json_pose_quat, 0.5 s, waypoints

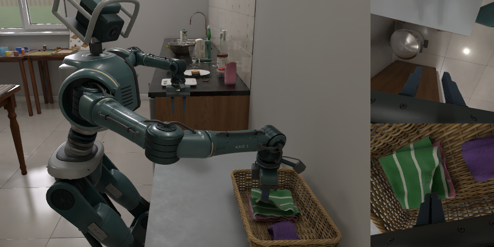R 564 -303 832, 4 18 -98, -15 -97 -18, 2. L 301 349 891, 0 -1 -100, -100 1 0, 40. Base. Camera 318 -1151 1395, 1 93 -36, 100 -1 -1
{"right": {"position": [0.564, -0.303, 0.832], "rotation": [0.092, -0.993, 0.078, -0.010], "gripper": 0.002}, "left": {"position": [0.301, 0.349, 0.891], "rotation": [0.003, 0.705, -0.710, 0.001], "gripper": 0.040}, "base": [0.000, 0.000, 0.000]}

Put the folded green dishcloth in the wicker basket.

{"right": {"position": [0.565, -0.313, 0.832], "rotation": [0.109, -0.991, 0.078, -0.014], "gripper": 0.000}, "left": {"position": [0.301, 0.348, 0.891], "rotation": [0.001, 0.705, -0.709, 0.000]}}
